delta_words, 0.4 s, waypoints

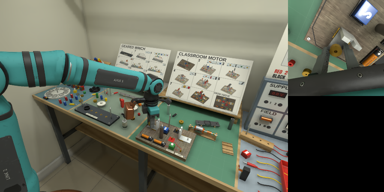R 38 519 640, 0 100 0, 28 0 -96, 32. Camera 558, 0 49 87, 100 -1 0

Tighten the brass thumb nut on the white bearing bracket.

R right 0 tipaway 0 close 32
